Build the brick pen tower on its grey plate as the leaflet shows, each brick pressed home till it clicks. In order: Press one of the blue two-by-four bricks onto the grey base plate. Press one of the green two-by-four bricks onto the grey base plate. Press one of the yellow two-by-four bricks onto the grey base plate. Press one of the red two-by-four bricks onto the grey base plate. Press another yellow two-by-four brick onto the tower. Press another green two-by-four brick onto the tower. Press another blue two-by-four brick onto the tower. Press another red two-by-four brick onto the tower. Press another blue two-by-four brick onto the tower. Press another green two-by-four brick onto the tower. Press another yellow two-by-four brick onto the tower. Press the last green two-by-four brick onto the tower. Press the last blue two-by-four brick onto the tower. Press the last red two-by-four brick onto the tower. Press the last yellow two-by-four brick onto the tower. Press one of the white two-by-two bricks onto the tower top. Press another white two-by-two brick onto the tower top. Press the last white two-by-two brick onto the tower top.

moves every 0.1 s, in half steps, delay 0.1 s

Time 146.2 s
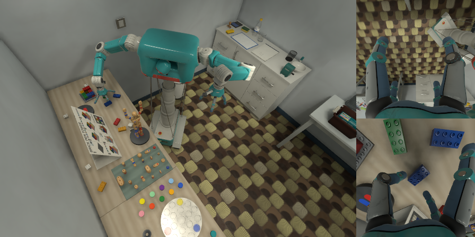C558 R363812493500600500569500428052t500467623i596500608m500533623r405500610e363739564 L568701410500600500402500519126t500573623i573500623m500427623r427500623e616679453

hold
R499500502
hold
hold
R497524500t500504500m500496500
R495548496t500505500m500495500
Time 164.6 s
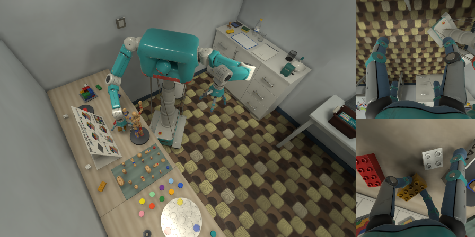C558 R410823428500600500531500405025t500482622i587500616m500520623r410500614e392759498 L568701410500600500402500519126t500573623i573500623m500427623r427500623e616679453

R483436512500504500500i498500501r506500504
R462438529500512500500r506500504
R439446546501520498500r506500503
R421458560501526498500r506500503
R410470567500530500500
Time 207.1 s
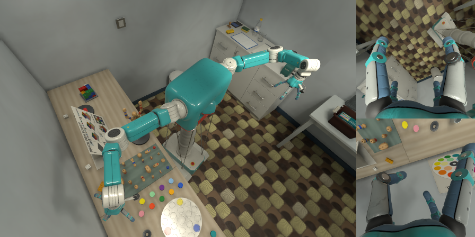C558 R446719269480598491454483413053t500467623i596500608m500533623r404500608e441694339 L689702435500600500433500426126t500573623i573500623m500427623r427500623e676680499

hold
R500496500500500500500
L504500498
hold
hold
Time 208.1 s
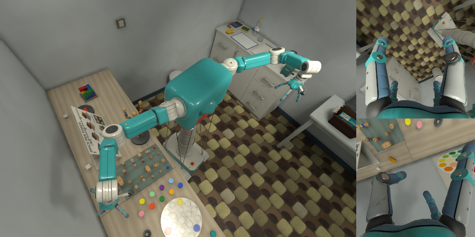C558 R441719273480598492451483414053t500467623i596500608m500533623r404500608e438694343 L689702432500600500431500428126t500573623i573500623m500427623r427500623e678680495

R496520504e505554486 L496520504e500524500
R498538502e503562492 L500536498e502538498
R502548498e498552500 L503548494e502544500
R498544502e498544502 L500546498e502542500
R496536504e500538502 L498536504e500538500
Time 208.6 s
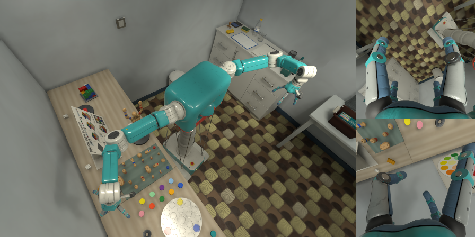C558 R441728273480598492451483414053t500467623i596500608m500533623r404500608e439705342 L689711432500600500431500428126t500573623i573500623m500427623r427500623e678687496

R498536502e500538500 L498534502e500538500
R498538500e500540500 L500536500e500540500
R500532500e500538500 L500532500e500540498
R500520502e502530498 L498520502e500532496
hold
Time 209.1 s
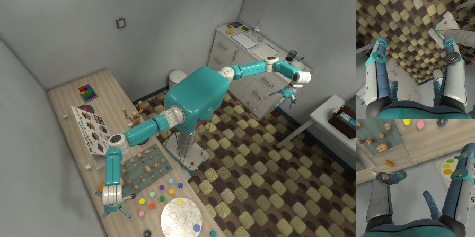C558 R441738273480598492451483414053t500467623i596500608m500533623r404500608e439716342 L689721432500600500431500428126t500573623i573500623m500427623r427500623e679698496

hold
hold
R500500500
L500500502
R494508501500504500500
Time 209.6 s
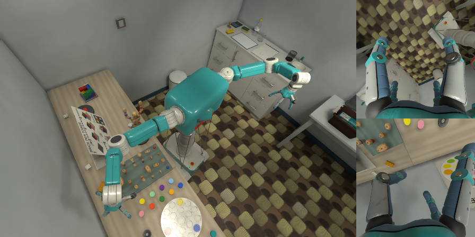C558 R440738273480598492451483414053t500467623i596500608m500533623r404500608e439718342 L688721432500600500431500428126t500573623i573500623m500427623r427500623e679699495

R475528510498510498500e484506523 L500498502
R454550518497520494500e475518536 L498498504
R435570528495530492500
R426582538495536490500
R426586544495542490500
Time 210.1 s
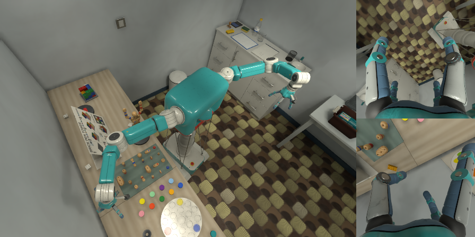C558 R429751278484598493436484425053t500467623i596500608m500533623r404500608e435722348 L688721432500600500431500428126t500573623i573500623m500427623r427500623e679699495

R432584546497546490500
R433584552497550490500
R433586554497554492500
R435586553499556492500
R439588555499556490500
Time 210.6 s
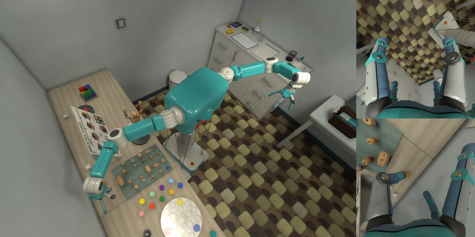C558 R411775292490599496408490463053t500467623i596500608m500533623r404500608e430738362 L688721432500600500431500428126t500573623i573500623m500427623r427500623e679699495

R443588555499556490500
R445588555501554492500e503538532
R453582554503548494500
R461576551500540496500
R470574546500534496500
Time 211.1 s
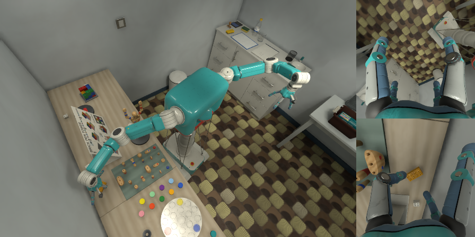C558 R396799307498600499401498512053t500467623i596500608m500533623r404500608e430749371 L688721432500600500431500428126t500573623i573500623m500427623r427500623e679700495

R476566540500526496500
R485552529500516498500
R492532519500508500500
R497516510500504500500
hold
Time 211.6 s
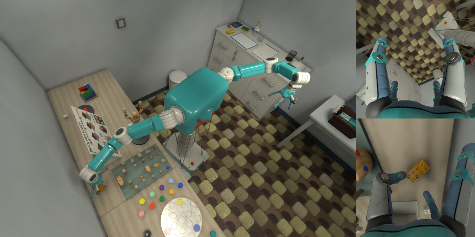C558 R392814315500600500404500529053t500467623i596500608m500533623r404500608e432757375 L688721432500600500431500428126t500573623i573500623m500427623r427500623e679700495

hold
hold
hold
hold
R506522501t500502500m500498500
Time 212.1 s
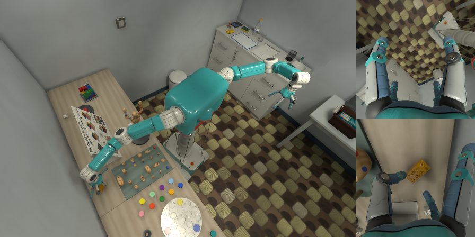C558 R392814315500600500404500530053t500467623i596500608m500533623r404500608e433757375 L688721432500600500431500428126t500573623i573500623m500427623r427500623e679700495

R510546501t500504500m500495500
R508550503t500504500
R502538500t500504500m500495500
R500522500t500504500m500495500
R500508500t500504500m500495500
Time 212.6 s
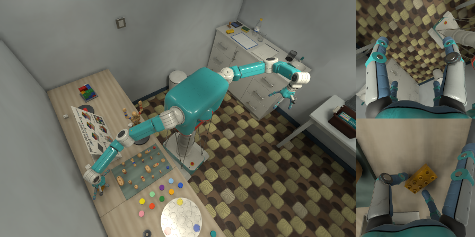C558 R393824315500600500404500530043t500471623i596500608m500528623r404500608e435761374 L688721432500600500431500428126t500573623i573500623m500427623r427500623e679700495

R500502500t500504500m500495500
Rt500504500m500495500
Rt500504500m500495500
Rt500504500m500495500
Rt500504500m500495500
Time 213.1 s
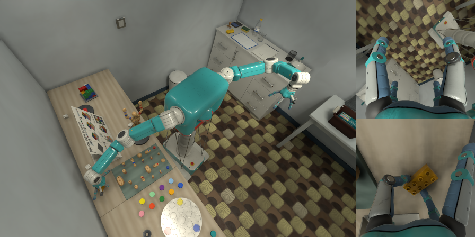C558 R393825315500600500404500530031t500477623i596500608m500522623r404500608e435762373 L688721432500600500431500428126t500573623i573500623m500427623r427500623e679700495

Rt500501500m500498499
R500494500t500510495i498500501m500484492r502500502
R500480500t500519489i496500503m500472482r504500504
R502460498t500525484i495500504m500465475r505500504
R513434491502496500500t500524485i495500504m500466476r505500504
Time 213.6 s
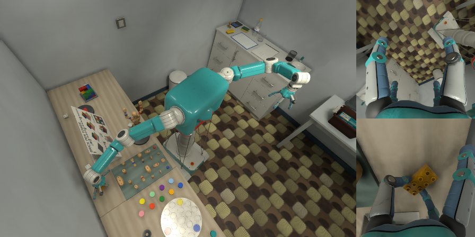C558 R393823315500600500404500530026t500480622i594500611m500519622r406500610e435761374 L688721432500600500431500428126t500573623i573500623m500427623r427500623e679700495

R524418482504490498500i495500504r505500504
R545422470506482499500t500523486i495500504r505500504
R564436461504472498500i494500504r506500504
R578446461504464498500
R585452467504458498500i494500504r505500503
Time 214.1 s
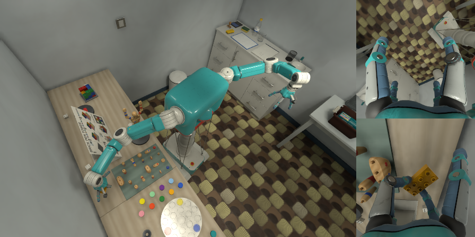C558 R405804308500600503401499513025t500481622i586500616m500519622r414500616e432755374 L688721432500600500431500428126t500573623i573500623m500427623r427500623e679700495

R595452474502448500500i494500503r506500503e495484493
R604454483502440500500e486466499
R611454492504436498500i495500502r505500503e486462495
R617454498504436498500i495500502r505500502
R616456502502438498500e494466481
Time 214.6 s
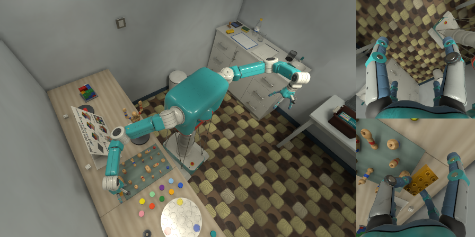C558 R433791302497600505408499460025t500481622i579500620m500519622r421500620e430749372 L688721432500600500431500428126t500573623i573500623m500427623r427500623e679700495

R612458506504442498500e494460475
R592464508504454498500e498470474
R566474506502468498500e502484478
R534486503500484498500
hold
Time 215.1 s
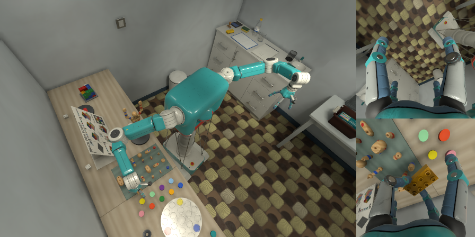C558 R458783304494600506433501425025t500481622i576500621m500519622r424500621e429741365 L688721432500600500431500428126t500573623i573500623m500427623r427500623e679700495

hold
hold
hold
hold
R500494500 L500494500
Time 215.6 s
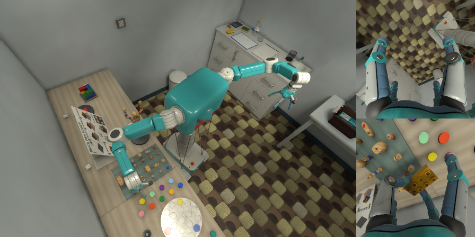C558 R458783304495600506434501425025t500481622i576500621m500519622r424500621e429741365 L688721432500600500431500428126t500573623i573500623m500427623r427500623e679700495

R500486500e502496498 L500486500e500488500
R500474500e504488498 L500472502e500474502
R500462500e504476498 L500460502e500462502
R498454500e502466498 L498454502e498456500
R498444502e502464496 L498446500e498454496
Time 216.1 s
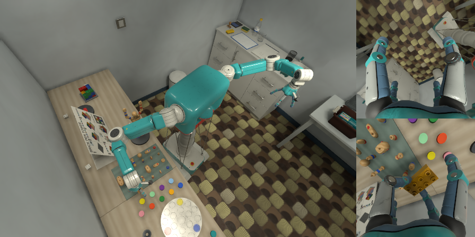C558 R458776304495600506433501425025t500481622i576500621m500519622r424500621e430738365 L688715432500600500431500428126t500573623i573500623m500427623r427500623e679694495

R500448500e502466496 L500448500e498456498
R500456500e502466498 L500454500e500460500
R500460502e502466498 L500458502e500460502
R500458502e502466498 L500458500e500460500
R500456500e502466498 L500458500e500460500
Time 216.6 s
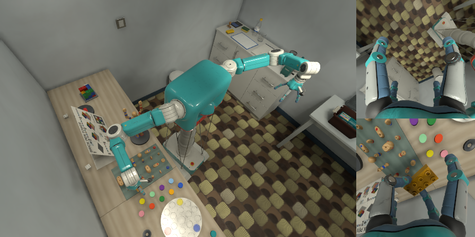C558 R458764304495600506433501425025t500481622i576500621m500519622r424500621e430729364 L688702432500600500431500428126t500573623i573500623m500427623r427500623e678682495

R498456500e502464498 L498458500e500460500
R498458500e502464500 L498458502e500460500
R500458502e502464498 L500456502e500460500
R500460502e502466498 L500458500e500460500
R500462500e502468498 L500462500e500462500
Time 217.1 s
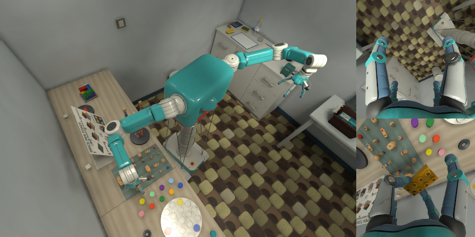C558 R458752304495600506433501425025t500481622i576500621m500519622r424500621e431719364 L688691432500600500431500428126t500573623i573500623m500427623r427500623e678671495

R500462500e502468498 L498462500e500464500
R500460500e504470498 L500460502e500464500
R498466500e504472500 L500466502e500464502
R498478500e504478502 L500478500e502470504
R500490502e504494500
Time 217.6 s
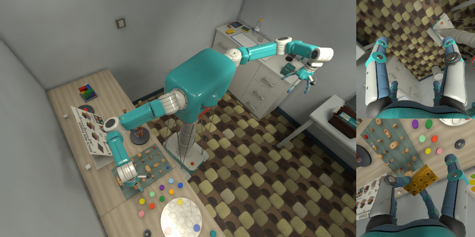C558 R458743303495600506433501425025t500481622i576500621m500519622r424500621e432710364 L688681432500600500431500428126t500573623i573500623m500427623r427500623e678661495

hold
hold
hold
hold
L498496502
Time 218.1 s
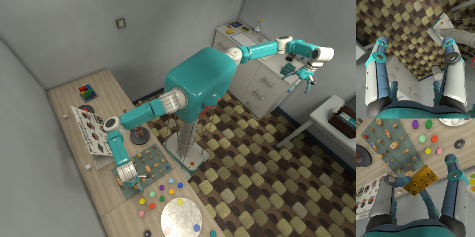C558 R458743304495600506433501425025t500481622i576500621m500519622r424500621e432710364 L688681432500600500431500428126t500573623i573500623m500427623r427500623e678660495

B496500501
B488500502
B481500503
B474500505
B467500507
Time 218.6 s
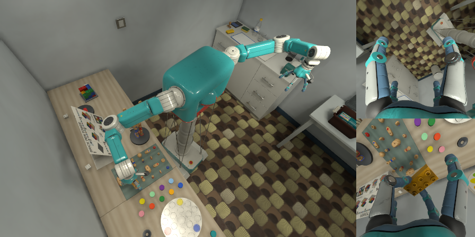C558 R454743307495600506434501425025t500481622i576500621m500519622r424500621e429710367 L684681436500600500431500428126t500573623i573500623m500427623r427500623e675659499

B461500508
B454500509
B448500511
B443500512
B439500513
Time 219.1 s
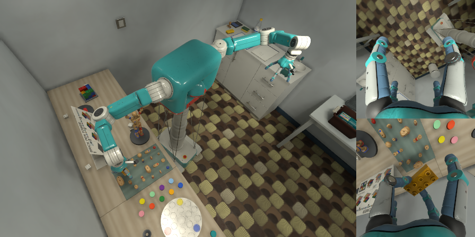C558 R439743322495600506435501424025t500481622i576500621m500519622r424500621e413710380 L666681456500600500432500426126t500573623i573500623m500427623r427500623e657659517

B436500515
B433500516
L498496502 B430500517
B429499519
B429499520
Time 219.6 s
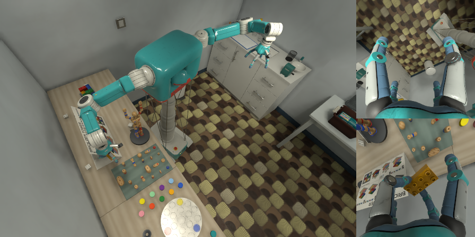C558 R415743343495600506438501422025t500481622i576500621m500519622r424500621e388710400 L638681484500600500435500424126t500573623i573500623m500427623r427500623e628659544

B428499518
B430499518
B433499519
B436499519
B439499518
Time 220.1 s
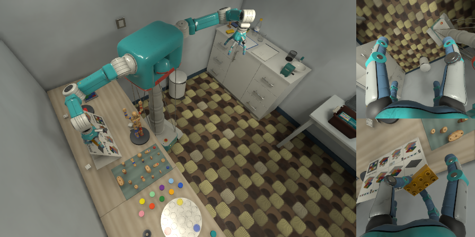C558 R391743363494600505441501419025t500481622i576500621m500519622r424500621e362710419 L608681513500600500438500422126t500573623i573500623m500427623r427500623e595659573

B443499517
B449499516
B455499515
B461499513
B467499511
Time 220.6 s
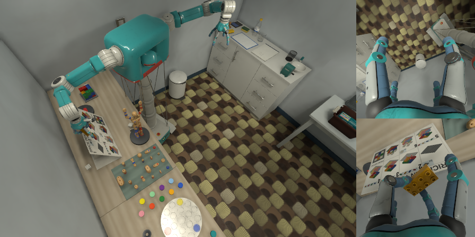C558 R373742378494600505444501417025t500481622i576500621m500519622r424500621e342710433 L585681535500600500441500419126t500573623i573500623m500427623r427500623e569659595

B475499509
B483499508
B490499505
B496498501
B499498493
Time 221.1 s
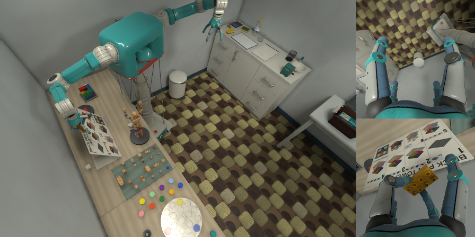C558 R368742383494600505445501416025t500481622i576500621m500519622r424500621e334710438 L576681544500600500442500418126t500573623i573500623m500427623r427500623e558659605

B500498482
B501498467
R493498503 L496496501 B501497455
B500497446
R500500498 B500496438
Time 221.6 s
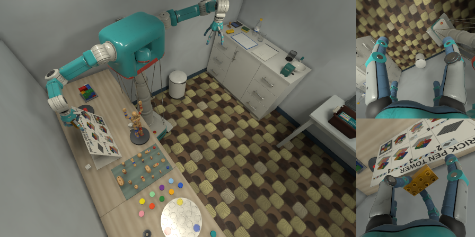C558 R354742390495600506438501422025t500481622i576500621m500519622r424500621e327710447 L577681532500600500435500424126t500573623i573500623m500427623r427500623e563659596

R500498502 L500498500 B501495432
L500498500 B501494428
R500498500 B500493426
R498498500 B500492421
B499490420
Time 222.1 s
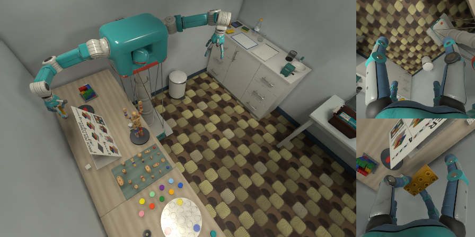C558 R323743417496600507420501440025t500481622i576500621m500519622r424500621e311710477 L574681495500600500418500443126t500573623i573500623m500427623r427500623e576659564

B499488423
B499486426
B500485429
B500483435
R500498500 B500482443
